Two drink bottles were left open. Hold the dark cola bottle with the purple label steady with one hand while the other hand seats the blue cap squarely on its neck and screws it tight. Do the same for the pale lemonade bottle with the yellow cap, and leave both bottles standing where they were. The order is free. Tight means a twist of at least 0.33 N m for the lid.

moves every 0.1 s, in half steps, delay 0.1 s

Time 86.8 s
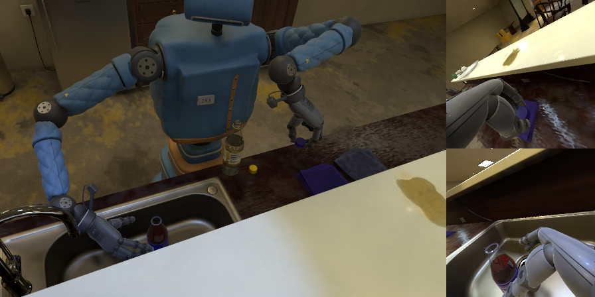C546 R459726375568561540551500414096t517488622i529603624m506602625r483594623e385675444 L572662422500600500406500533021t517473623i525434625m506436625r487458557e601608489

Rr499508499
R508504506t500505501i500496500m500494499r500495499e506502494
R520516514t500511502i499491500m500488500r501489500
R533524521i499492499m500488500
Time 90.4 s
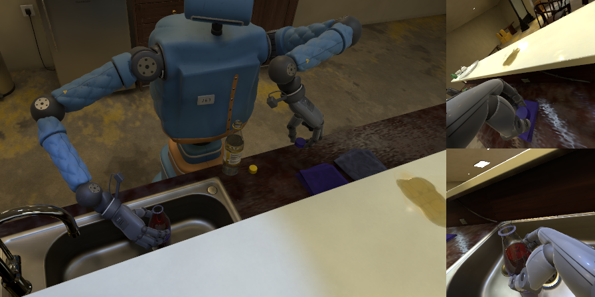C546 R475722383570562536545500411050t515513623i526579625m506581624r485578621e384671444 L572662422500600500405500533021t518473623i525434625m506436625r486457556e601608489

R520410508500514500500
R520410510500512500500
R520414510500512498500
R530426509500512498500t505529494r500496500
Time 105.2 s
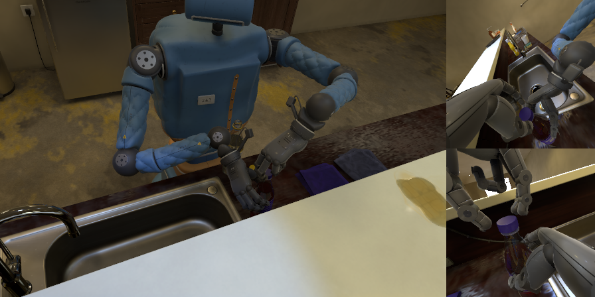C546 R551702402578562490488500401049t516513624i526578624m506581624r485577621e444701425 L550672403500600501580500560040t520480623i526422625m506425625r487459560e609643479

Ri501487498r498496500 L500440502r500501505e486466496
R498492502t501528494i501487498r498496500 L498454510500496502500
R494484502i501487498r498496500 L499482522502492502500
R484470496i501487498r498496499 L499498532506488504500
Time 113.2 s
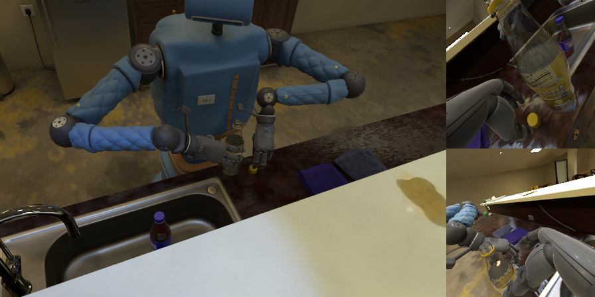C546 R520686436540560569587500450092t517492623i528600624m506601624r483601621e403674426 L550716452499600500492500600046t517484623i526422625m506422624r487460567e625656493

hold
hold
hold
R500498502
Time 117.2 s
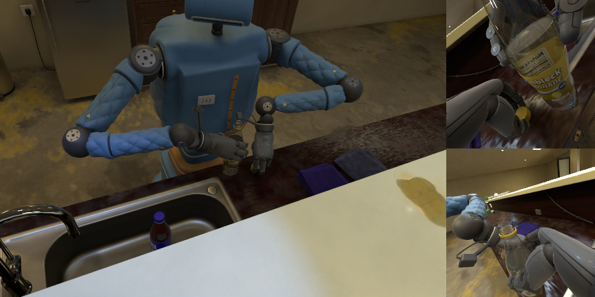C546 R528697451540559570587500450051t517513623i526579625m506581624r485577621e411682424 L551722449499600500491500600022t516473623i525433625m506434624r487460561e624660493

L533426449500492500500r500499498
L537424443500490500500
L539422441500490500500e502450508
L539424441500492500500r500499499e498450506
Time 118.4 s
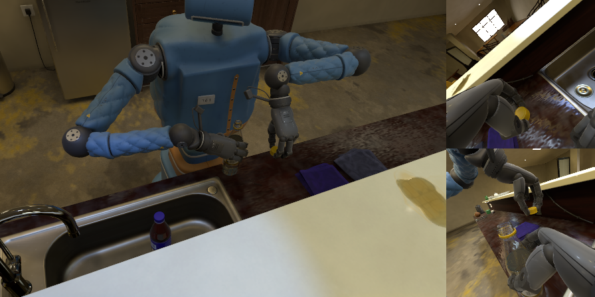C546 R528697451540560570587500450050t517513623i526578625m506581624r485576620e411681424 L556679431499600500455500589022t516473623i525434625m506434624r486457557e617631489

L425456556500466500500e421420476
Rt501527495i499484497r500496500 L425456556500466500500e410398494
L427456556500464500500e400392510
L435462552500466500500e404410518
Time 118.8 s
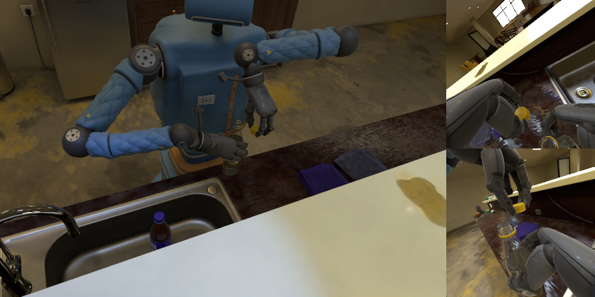C546 R528697451540560570587500450050t517513623i526578625m506581624r485576621e411681424 L539669443500600499433500574022t516473623i525434625m506434624r486457557e599613484

L449478541500474500500e428448510
L465496529502482502500e454482497
L484506514502490502500
L496510506
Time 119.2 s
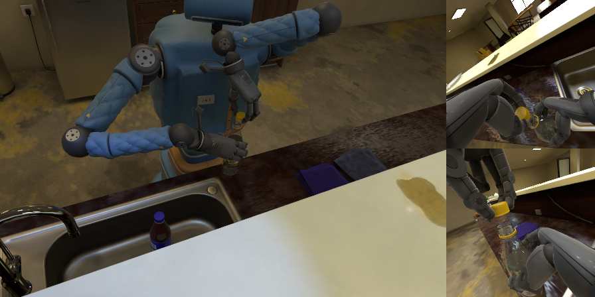C546 R528697451540560570587500450050t516513623i526578625m506581624r485576621e411681424 L529666450500600499421500561022t516473623i525434625m506434624r486457557e582600486

L500506504
hold
Lt505472490i499515495m500514494
hold
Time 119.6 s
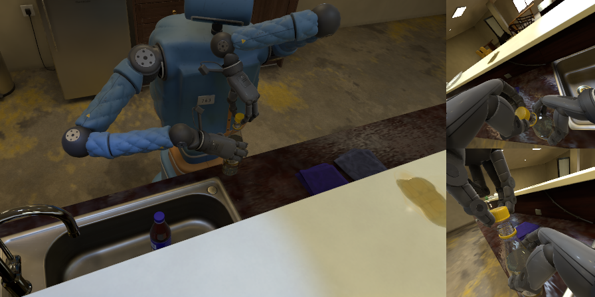C546 R528697451540560570587500450050t516513623i526578625m506580624r485576621e411681424 L529667451500600500420500560022t516473623i525434625m506434624r486457557e581600486

hold
hold
hold
R502498504
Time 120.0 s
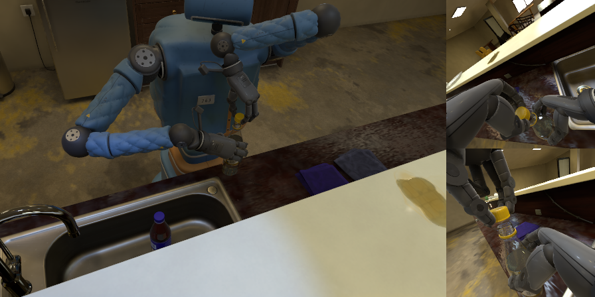C546 R528697451540560570587500450050t516513623i526578625m506580624r485576621e411681424 L528667451500600500420500560022t517473624i525434625m506434624r486457557e581600486

R504500504
hold
hold
L502500504492500510500
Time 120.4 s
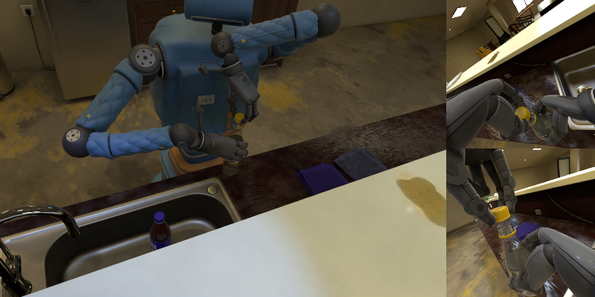C546 R528697451540559570587500450050t517513623i526578625m506580624r485576621e411681423 L528667451500600500420500560022t517473624i525434625m506434624r486457557e581600486

L502502504486500520500
L506502506485500524500
L506502506485500524500
L504504506490500514500
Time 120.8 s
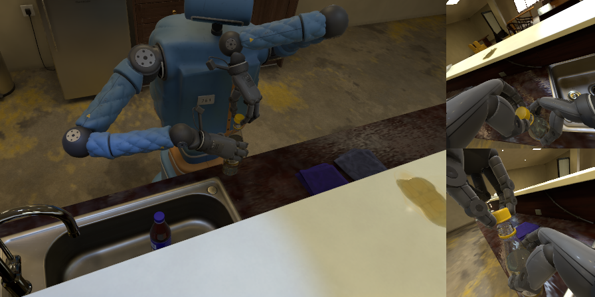C546 R529697451540560570587500450050t517513623i526578625m506580624r485576621e411681423 L529668451485598490421494560022t517473624i525434625m506434624r486457557e588601487

L502504504496500504500
L500504502
L500506502
L500506502502500498500
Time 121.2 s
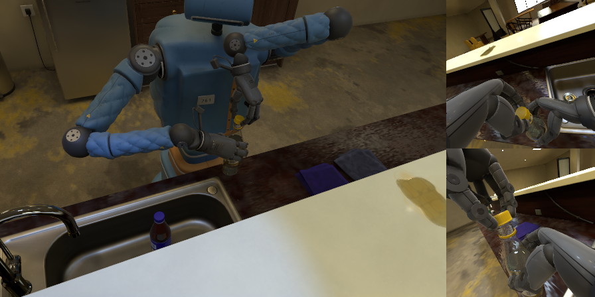C546 R528697451540560570587500450050t517513623i526578625m506580624r485576621e411681423 L529670451481597487421493561022t517473624i525434625m506434624r486457557e591602488

L498504502504500494500
L496504500510500484500
L494504498515500478500
L494504498515500478500
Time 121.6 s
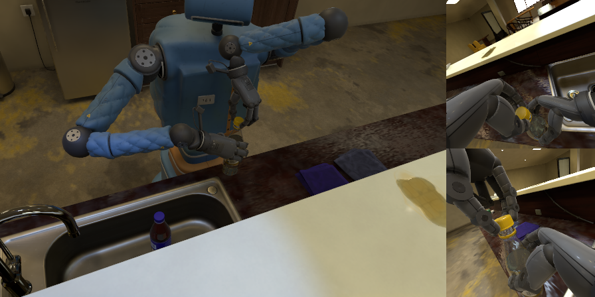C546 R529697451540560570587500450050t517513623i526578625m506580624r485576621e411681423 L528671451490599493420496560022t517473624i525434625m506434624r486457557e587602486

L498506500510500484500
L500504502504500492500t503473490
hold
R502498502502500500500
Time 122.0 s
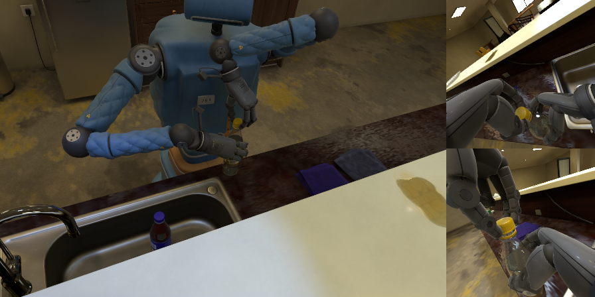C546 R528697451540560570587500450049t516513623i526578624m506580624r485576621e411681423 L528672450500600499420500560022t517473624i525434624m506434624r486457557e580602483

Rt503527495m500492499
hold
L500500504500508500500
L500502504502542500500
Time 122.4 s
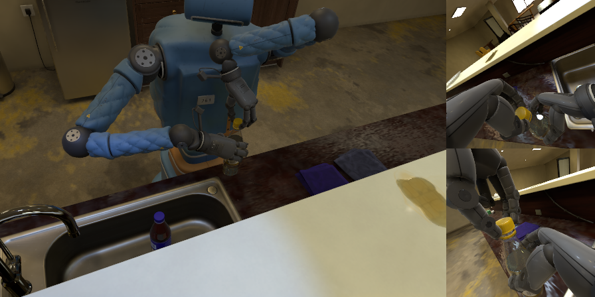C546 R528697451540559570587500450049t516513623i526578624m506580624r485576621e411682424 L528672450500600499421500561022t516473623i525434624m506434624r486457557e580602483

L502502504502580502500e574516516
L504502506500600502500
L502502508500604500500
L500502506500602500500e603556526
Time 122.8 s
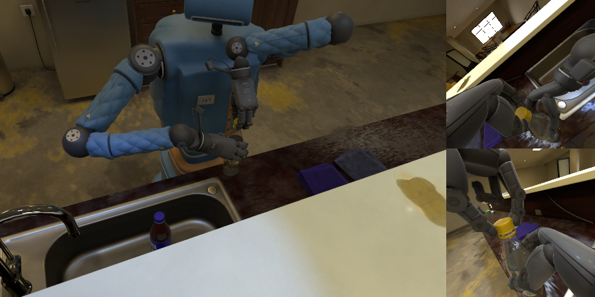C546 R529697451540559570587500450049t516513623i526578624m506580625r485576621e411682424 L528672450500600500469500595022t516473623i525434624m506434624r486457557e593605486

L500502506500602502500
L502502506500596502500
L504502506500588500500e563564521
L502502506500584500500
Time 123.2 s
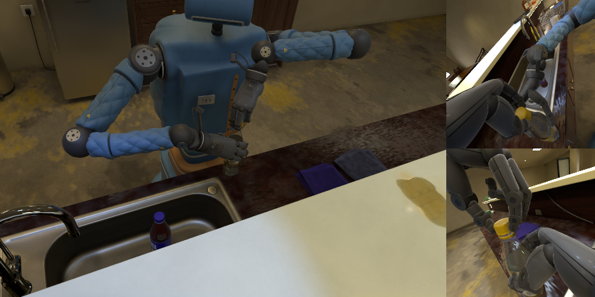C546 R529697451540559570587500450049t516513623i526578624m506580625r485576621e411682424 L528673451500600500541500591022t516473623i525434624m506434624r486457557e613618492

L502502504500582502500
R500498502 L502502504502580502500
L502502504502580500500
L502502504500582500500
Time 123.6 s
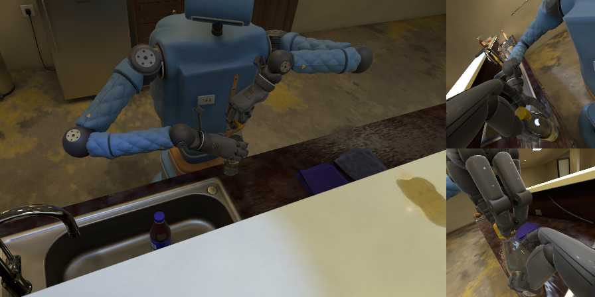C546 R529697451540559570587500450049t516513623i526578624m506580625r485576621e411682424 L528673451500600501586500551022t516473623i525434624m506434624r486457557e620631493

L502502504500586500500
L502502504500592500500
L502502502500596500500
Rt504527495i500485497r499496500 L502502502500600500500
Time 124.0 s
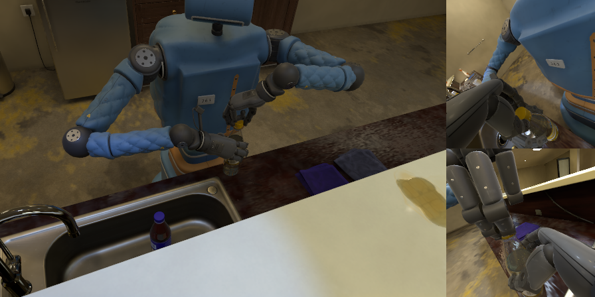C546 R529697451540559570587500450049t516513623i526578624m506580625r485576621e411682424 L529673451500600500599500486022t516473623i525434624m506434624r486457557e616643485

L502502502500582500500
L502502502500542500500
L502502504500512498500
Ri500485497r499495499 L502502504500502498500
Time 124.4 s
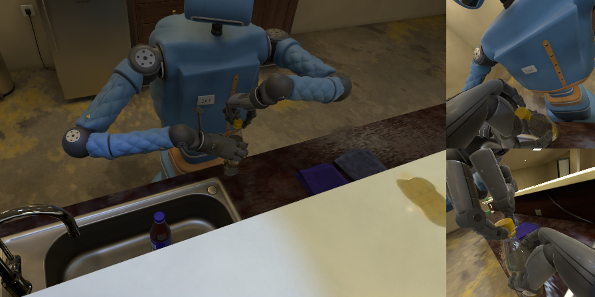C546 R529697451540559570587499450049t517513623i526578624m506580625r485576621e411682424 L529673451499600500582501443022t516473623i525434624m506434624r486457557e605648476

L502502504
Lt501484496i499508498m500507497
Lt500499500i500501500m500501500
Lt500501500i500499500m500499500
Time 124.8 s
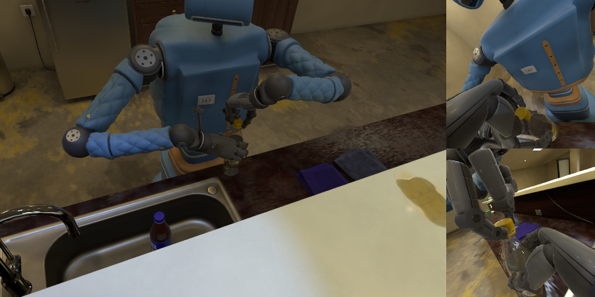C546 R529697451540559570587499450049t517513623i526578624m506580625r485576621e411682424 L529673451500600500582500443023t516473624i525434624m506434624r486457557e604648475

Lt500501500i500498500m500499500
Lt500501500i500498500m500498500
Lt500502500i500498500m500497500
Lt500504500i500497500m500496500
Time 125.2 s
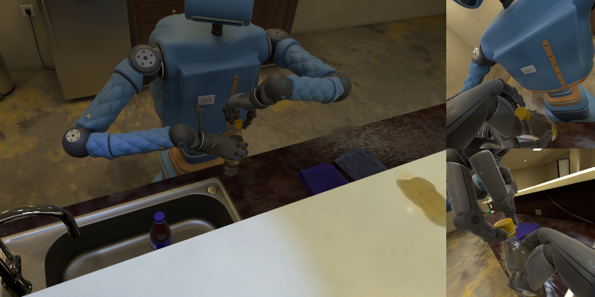C546 R529697451540559570587499450049t517513623i526578624m506580625r485576621e411682424 L529673451500600500582500443028t516476624i525432625m506432624r486457557e605648475

Li500498500
Lm500499500r500501502
Lt501500500i500499500r500501505
L500498502500480500500r500502506e516492512
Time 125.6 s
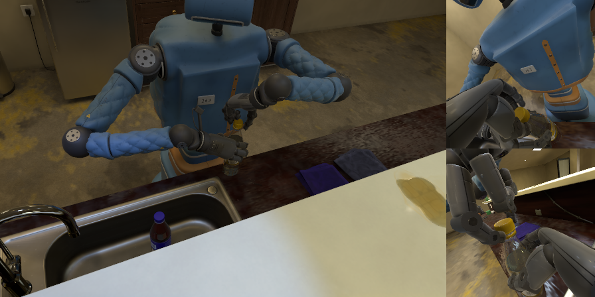C546 R529697451540559570587499450049t517513623i526578624m506580625r485576621e411682424 L529673451500600500582500443034t516479624i526430625m506428624r487458558e605648475

L500498504500440500500r500501506
L500496504500412500500r500501505
Ri500485498m500492498r499496500 L500496504498402500500e559468555
L498496504498404500500r500500502e549450555
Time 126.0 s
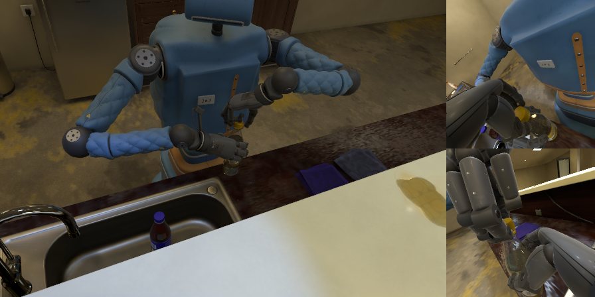C546 R529697451540559570587499450049t517513623i526578624m506580625r485576621e411682424 L529673451501600501599499488033t517479624i526429625m506429624r487460565e613645482

L498496504500412502500e533438549
L498496502500418502500
L498496502500420502500
L498496504500422502500
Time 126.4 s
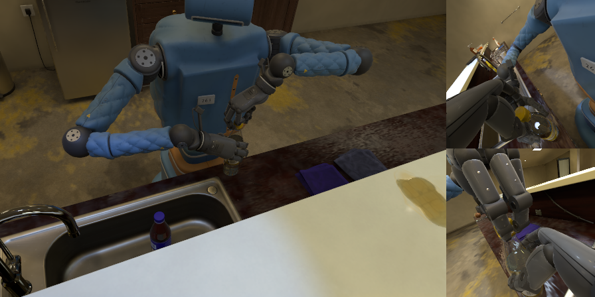C546 R529697451540559570587499450049t517513623i526578625m506580624r485576621e411682424 L528673451501600500585499552033t517479624i526429625m506429624r487460566e620632492

Ri500485497r499495499 L500496502500422500500
L498498502500422500500e462440497
L498498502500420500500e456450485
Ri500485497r499496499 L498496500500412500500
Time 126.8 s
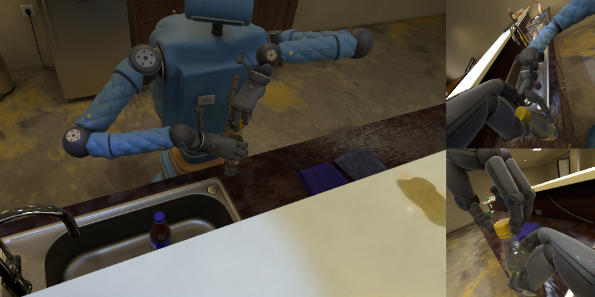C546 R529697451540559570587499450049t517513623i526578624m506580624r485576621e411682424 L528673451500600500541500591033t517479624i526429625m506429624r487460566e615619494

Ri500485497r499496500 L498496500500404502500
Ri500485497r499496500 L498498502500400500500
Ri500485497r499496500 L500498502500402500500e403456472
Ri500485498r499496499 L500496502500434500500
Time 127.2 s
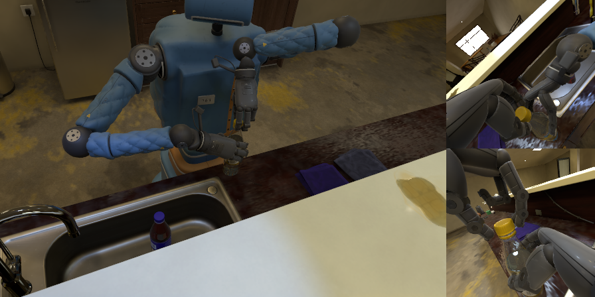C546 R529697451540559570587499450049t517513623i526578624m506580624r485576621e411682424 L528673451500600500470500595033t517479624i526429625m506429624r487460566e599608488

Ri500485498r499495499 L500496502500474500500
Ri500485497r499496499
Ri500485497r499496500
Ri500485497r499496500 Lt500498500i500502500m500501500
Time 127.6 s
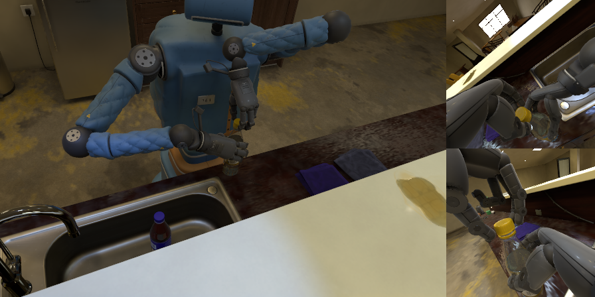C546 R529697451540559570587499450049t517513623i526578624m506580624r485576621e411682424 L528673450500600500451500587033t517479624i526429625m506429624r487460566e590604486

Ri500485497r499496500 Lt500492500i499507500m500507500
Ri500485497r499496499 L500500502t500488500i499511500m500511500
Ri500485497r499495499 Lt500493499i500503500m500502500
Ri500485498r499496499 Lt501484496i500505498m500504498r500500498
